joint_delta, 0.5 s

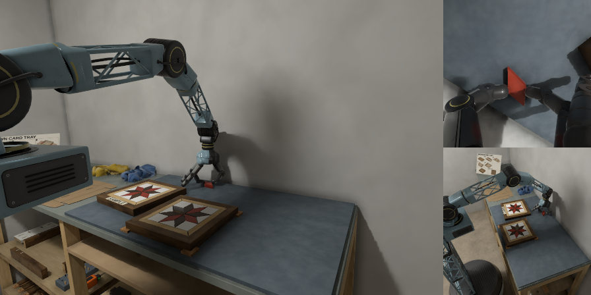R joints 9 72 13 60 -13 51 -115, 914 -27 29, -2 4 -100, -48 87 5, 29, tips 0 -28 158, 30 121 160, 0 25 161, -30 125 157. Torso joints 666. Base. Camera -181 -535 420, 92 36 -17, 36 -93 -4

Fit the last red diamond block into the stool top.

R500499500500500500499484t500503498i500493506m500493497r500490508
